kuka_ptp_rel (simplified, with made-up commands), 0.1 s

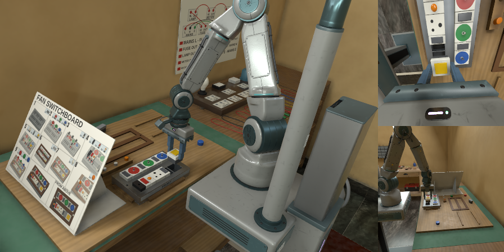R joints 28 22 48 144 -39 26 -35, 342 83 931, 0 1 -100, 100 -1 0, 44. Torso joints 564. Base. Camera -273 821 1578, 53 -69 -48, -75 -65 10

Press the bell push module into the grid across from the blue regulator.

PTP_REL {A1 -0.23, A2 0.02, A3 -0.15, A4 0.04, A5 -0.07, A6 -0.10, A7 0.16}
GRIP(33.9)
